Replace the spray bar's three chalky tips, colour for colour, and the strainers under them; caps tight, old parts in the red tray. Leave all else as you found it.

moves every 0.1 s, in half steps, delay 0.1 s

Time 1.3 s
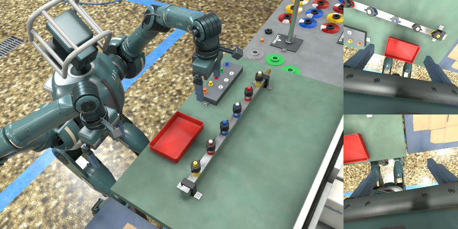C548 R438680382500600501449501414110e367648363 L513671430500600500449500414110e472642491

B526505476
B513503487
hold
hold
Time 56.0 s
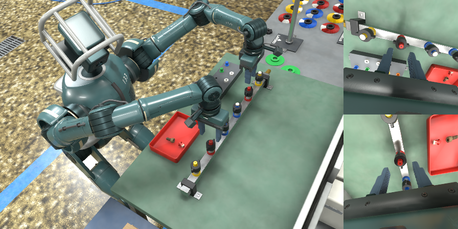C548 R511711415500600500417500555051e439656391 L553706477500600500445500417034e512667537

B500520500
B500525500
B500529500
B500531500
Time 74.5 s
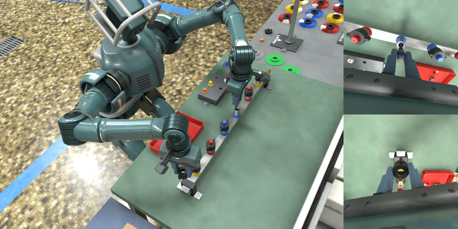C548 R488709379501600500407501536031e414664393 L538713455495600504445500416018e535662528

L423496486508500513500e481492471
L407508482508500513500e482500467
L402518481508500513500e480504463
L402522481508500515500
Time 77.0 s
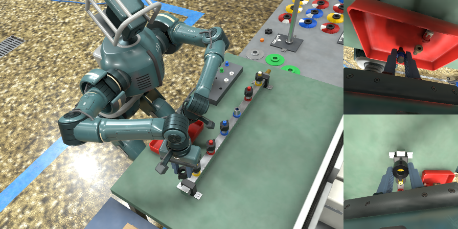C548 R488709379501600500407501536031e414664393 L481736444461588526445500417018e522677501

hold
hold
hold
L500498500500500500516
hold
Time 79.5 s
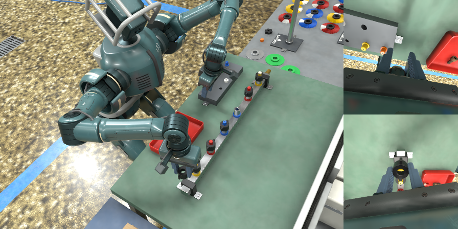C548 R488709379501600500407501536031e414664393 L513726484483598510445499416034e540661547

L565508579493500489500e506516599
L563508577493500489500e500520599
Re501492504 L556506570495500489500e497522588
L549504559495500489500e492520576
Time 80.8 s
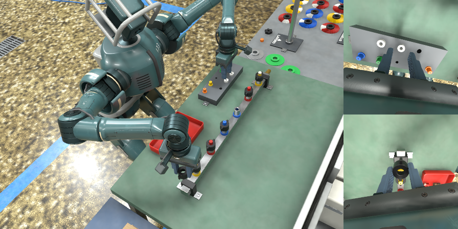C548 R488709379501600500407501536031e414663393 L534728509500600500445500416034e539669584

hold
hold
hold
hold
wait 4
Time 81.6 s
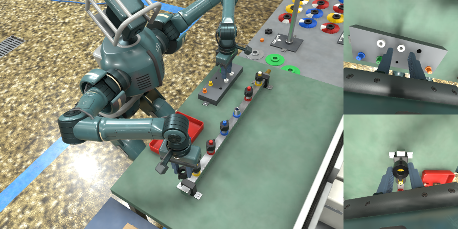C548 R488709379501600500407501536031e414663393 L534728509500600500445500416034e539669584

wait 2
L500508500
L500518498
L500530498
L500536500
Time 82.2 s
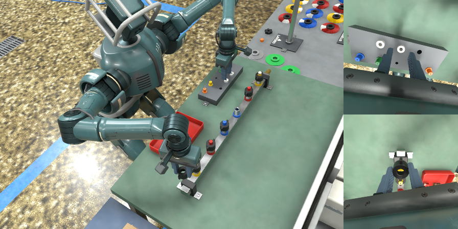C548 R488709379501600500407501536031e414663393 L534730509500600500445500416034e540670584

L500528500
L502518500
hold
L500502500
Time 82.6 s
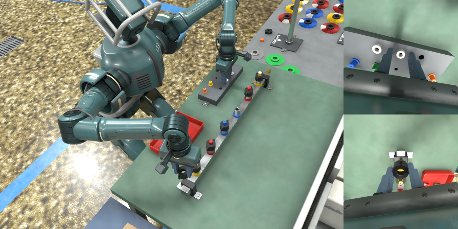C548 R488709379501600500407501536031e414663393 L534736509500600500445500416034e541672583

L500500500500500500481
hold
L500500500
hold
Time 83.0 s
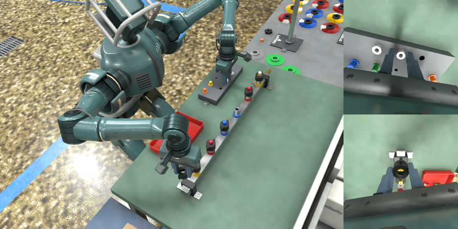C548 R488709379501600500407501536031e414663393 L534736509500600500445500416022e541673583

L500500500500500500494
hold
hold
hold
L500488500
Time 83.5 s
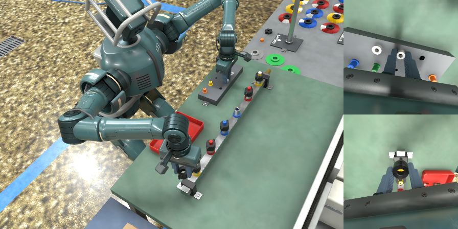C548 R488709379501600500407501536031e414663393 L534736509500600500445500416018e541673583

L500472500
L500446498e490476503
L499426490e487464492
L501428462
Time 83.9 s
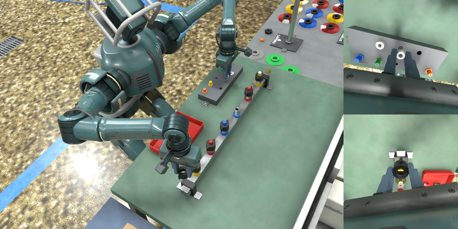C548 R488709379501600500407501536031e414663393 L535728509500600499445500416018e540670584

L507438432
L507456410
L509470400
L509482396e497476397
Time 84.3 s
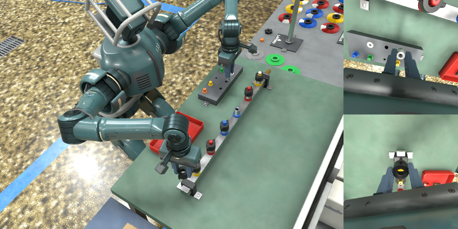C548 R488709379501600500407501536031e414663393 L536716493500600500445500416018e540662570

L509488394
L507490394
L509494396
L510498408
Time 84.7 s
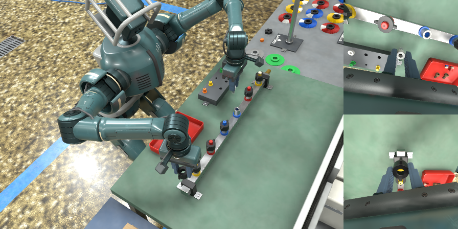C548 R488709379501600500407501536031e414663393 L538712470500600500445500416018e539659547

L507502426
L506506452
L503510474
L502508488
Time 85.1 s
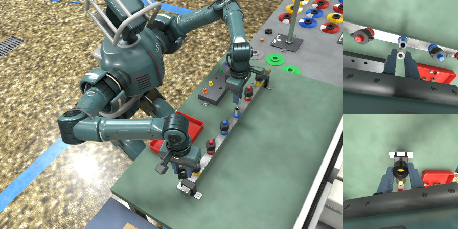C548 R488709379501600500407501536031e414663393 L539713456500600500445500416018e535661531

hold
hold
hold
L502504502
L502510500
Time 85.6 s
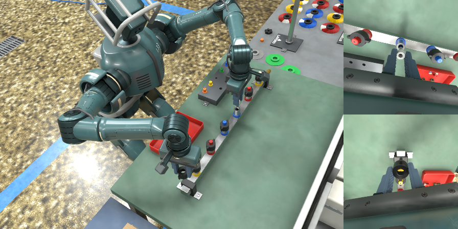C548 R488709379501600500407501536031e414663393 L539714455500600500445500416018e535662530

L500522500e500502500
L500530500
L500530500
L500526500
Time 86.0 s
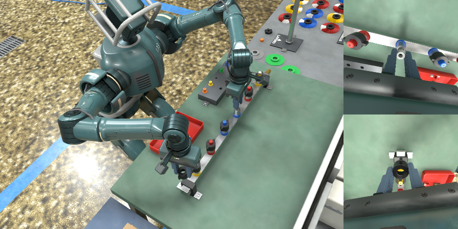C548 R488709379501600500407501536031e414663393 L539719455500600500445500416018e536663530

L500520500
L500512500
hold
L500502500
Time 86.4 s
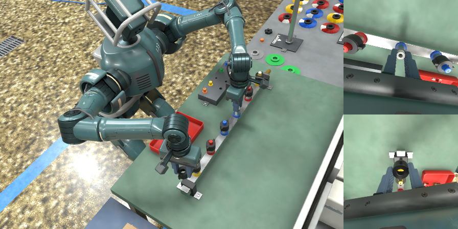C548 R488709379501600500407501536031e414663393 L539723455500600500445500416018e537664530

hold
hold
L500502500500500500510
L500502500500500500507
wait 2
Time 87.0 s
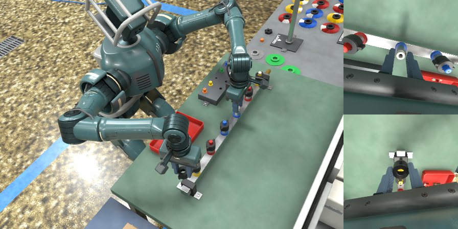C548 R488709379501600500407501536031e414663393 L539723455500600500445500416025e537665530

L500492500500500500503
L500480500
L499462506
L500446518
L501450542
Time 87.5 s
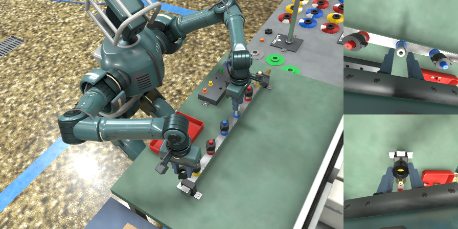C548 R488709379501600500407501536031e414663393 L539718456500600500445500416028e536663530

L499468574e511476574
L500490599e516484597
R500500500 L501508607e515496605
L501518607
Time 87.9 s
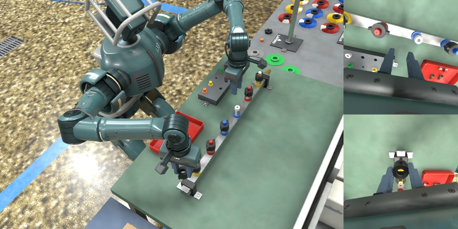C548 R488709379501600500407501536031e414663393 L539711470500600499445500416028e538658545

L499520605
L499522607
L501524607
L501522605e489530601
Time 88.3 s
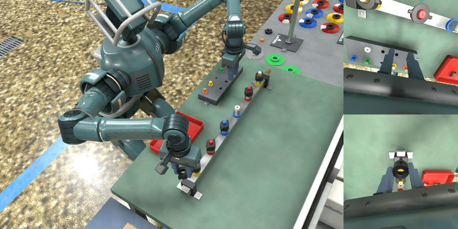C548 R488709379501600500407501536031e414663393 L539715494500600499445500416028e540662569

L499522605e481534602
L499524605e475544600
L501526605
L500524597
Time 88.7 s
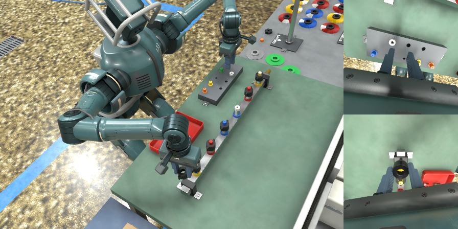C548 R488709379501600500407501536031e414663393 L538720517500600499445499416028e536670592

L500524581
L501522559
L500518534
L500512516
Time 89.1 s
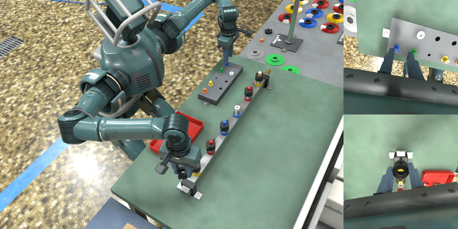C548 R488709379501600500407501536031e414663393 L538726535500600499445499416028e529683608

L501506506
hold
hold
L498508500
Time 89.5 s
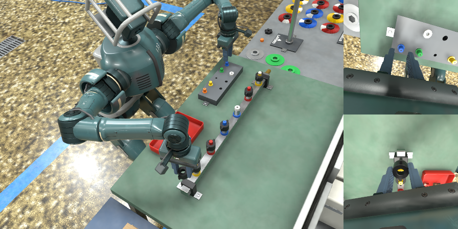C548 R488709379501600500407501536031e414663393 L538727537500600500445500416028e528686610

L498518500
L498528500
L500534500
L500530500
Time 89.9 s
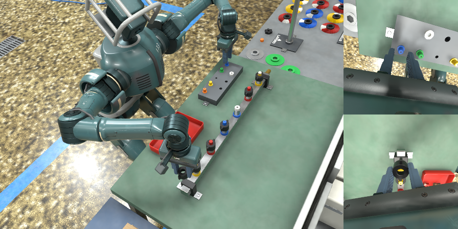C548 R488709379501600500407501536031e414663393 L538731537500600500445500416028e528687610

L500520500
hold
L500502500
L500500500500500500481
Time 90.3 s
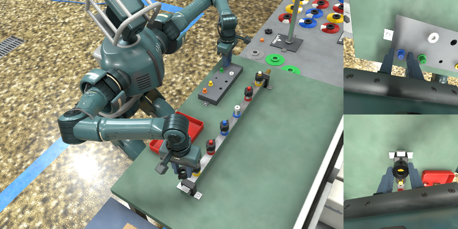C548 R488709379501600500407501536031e414663393 L538736537500600500445500416028e528688611

hold
hold
hold
hold
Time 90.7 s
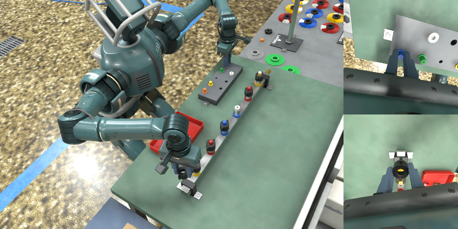C548 R488709379501600500407501536031e414663393 L538736537500600500445500416012e528688611

hold
L500486500500500500497
L501470496
L500450482
L499436462e519446462
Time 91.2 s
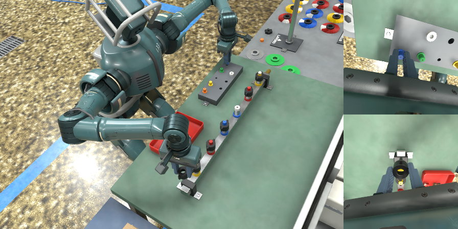C548 R488709379501600500407501536031e414663393 L538732537500600500445500416012e528687610

L500438436e526426441
L501450411
L501464399
L501472395
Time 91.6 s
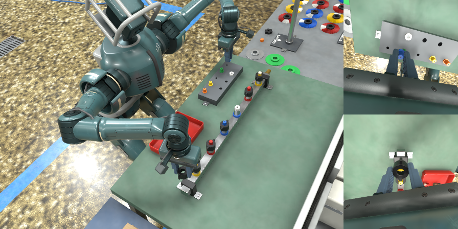C548 R488709379501600500407501536031e414663393 L538720523500600500445500416012e534673597

L501476393
L501478393e511456397
L501478393e503460398
L501478395
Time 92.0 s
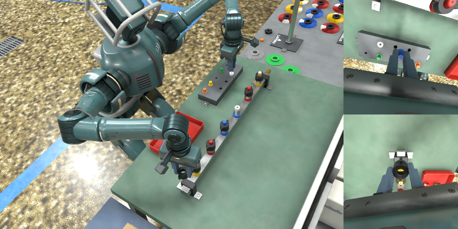C548 R488709379501600500407501536031e414663393 L538714500500600500445500416012e539662574

L501478393
L501480393
L501486393
L503494398e479500399
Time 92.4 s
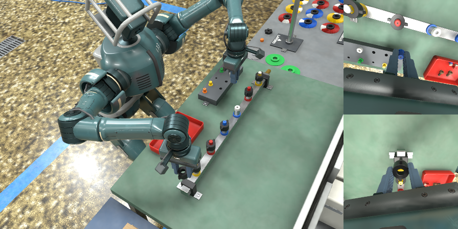C548 R488709379501600500407501536031e414663393 L539709476500600500445500416012e538657550

L503512412e481506415
L502526434
L503530464
L502526486
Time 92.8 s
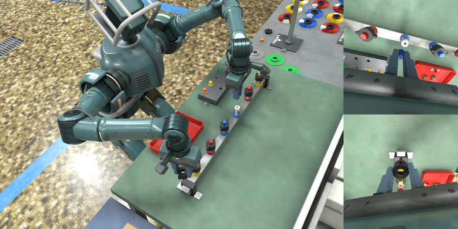C548 R488709379501600500407501536031e414663393 L539710457500600500445500416012e534659531

L502514498
hold
hold
hold
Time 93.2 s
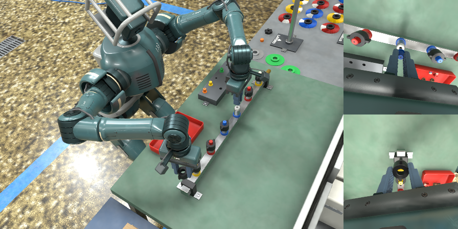C548 R488709379501600500407501536031e414663393 L539714455500600500445500416012e535661530

L500504500
L500510500
L500518500
L500522500
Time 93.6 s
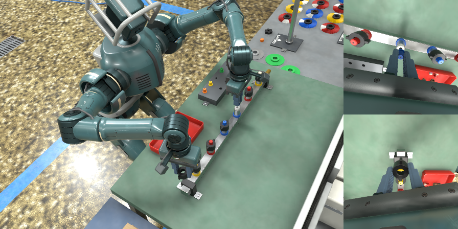C548 R488709379501600500407501536031e414663393 L539716455500600500445500416012e535661530

L500518500
L500512500
L500506500
hold
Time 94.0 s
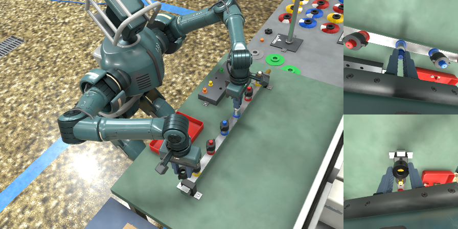C548 R488709379501600500407501536031e414663393 L539719455500600500445500416012e536663530

hold
R507500511 L500500500500500500508
R515500524 L500498500500500500522
R531502544 L500488500
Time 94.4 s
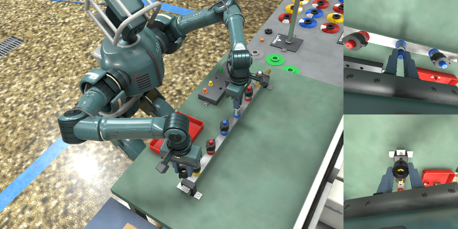C548 R489709380501600500407501536031e414663393 L539719455500600500445500416019e536663530

R543502562 L500476502
R551502575 L503460508
R556502584 L511450522
R559502588e557478527 L524458547
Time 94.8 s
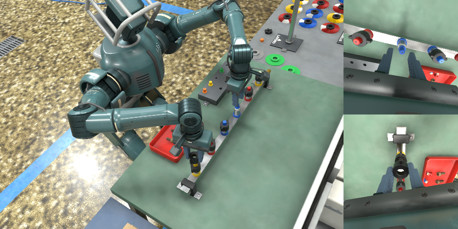C548 R499710395500600500407500536031e421661396 L540712456500600500445500416034e535661531

R559502588e560478534 L537472573e513486570
R558502586e562484534 L543482588e515492585
R558502586e564488536 L545488592e515500587
R560502586e565490541 L547492593e513506586
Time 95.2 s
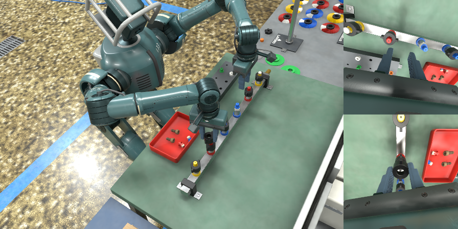C548 R511711414500600500407500536031e435656402 L548707473500600500445500416034e538658544

R559504588 L547494593e510510584
R558504586 L545494592e506512581
R558502586 L545494592e500514577
R558502586 L547494593e497516574
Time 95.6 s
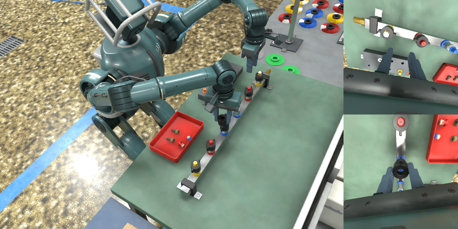C548 R524711434500600500407500536031e449655412 L558705493500600499445500416034e540660563

R556504584 L547494591
R549502573 L545494590
R541502558 L543498588
R527500540 L539502577
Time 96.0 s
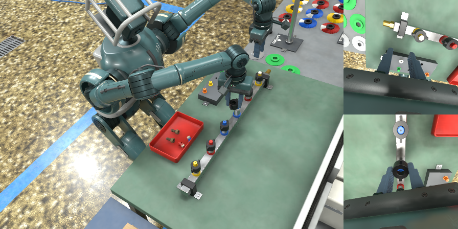C548 R536712451500600500407500536031e463657425 L568704514500600500445500416034e539665579

R515502524 L530504562
R507500511 L519508539e493508525
R502500502 L510510519
L503506508
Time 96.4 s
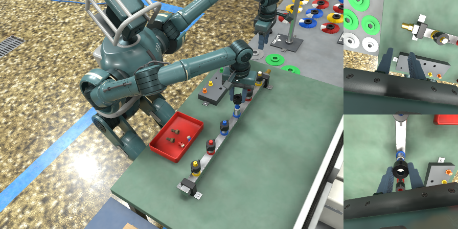C548 R539712456500600500406500535031e467658431 L573706526500600500445500416034e537669588

hold
hold
hold
R500504500
R502510500
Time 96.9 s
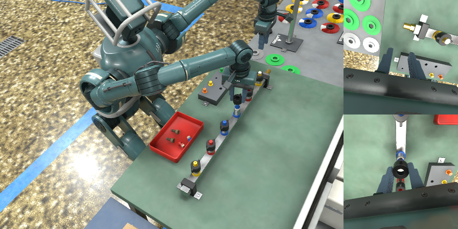C548 R539712456501600500406500535031e467658431 L574706526500600500445500416034e537669589

R502518500
R500524500
R500528500
R500530500
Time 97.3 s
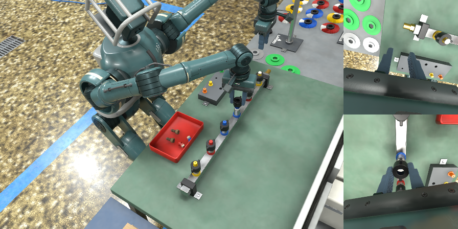C548 R539717456501600500407500536031e468659430 L574706526500600500445500416034e537669589

R500528500
R500524500
R500516500
R500510500
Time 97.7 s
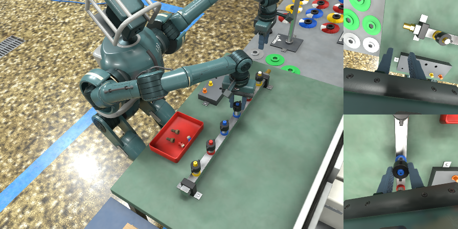C548 R539722456500600500406500535032e468661429 L574706526500600500445500416034e537669589

hold
hold
R502504500498546500500e498488512
R502504500498590500500
R500504500500606500500
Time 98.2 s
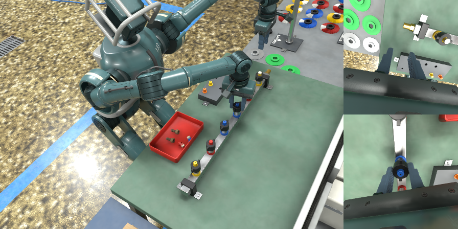C548 R539723456500600500412500548032e468661429 L574706526500600500445500416034e537669589

R500502500498608500500e497480522
R500502500498608500500
R500500502498602500500
R500498502498562500500
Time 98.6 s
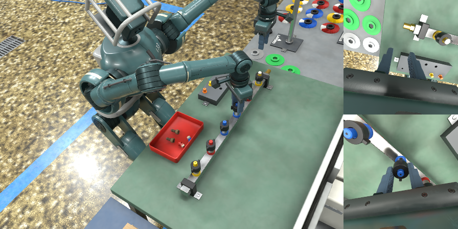C548 R539723456500600500474500597031e467657433 L574706526500600500445500416034e537669589

R500494502498522500500
hold
hold
R500494502500498500519
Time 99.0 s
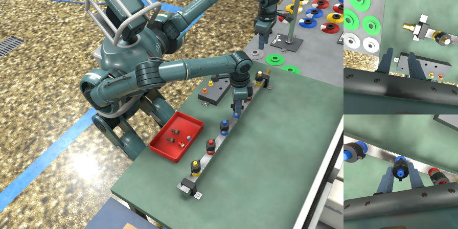C548 R539723456500600500502500600031e467656434 L574706526500600500445500416034e537669589

hold
L500500500
hold
hold
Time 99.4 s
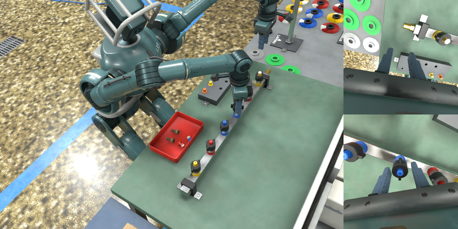C548 R539722456500600500502500600049e467655434 L574706526500600500445500416034e537669589

hold
R496500501498498500500
R475502509498484500500
R453504518500470500500e472474484
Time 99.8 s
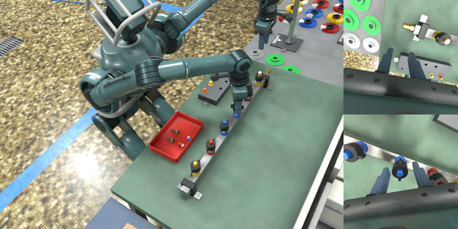C548 R538722456500600499499501600050e467655434 L574706526500600500445500416034e537669589

R454504526502464500500e473476489
R466502532500464500500e485488494
R486500534500464500500e500500502
R503500537500464500500e513506512
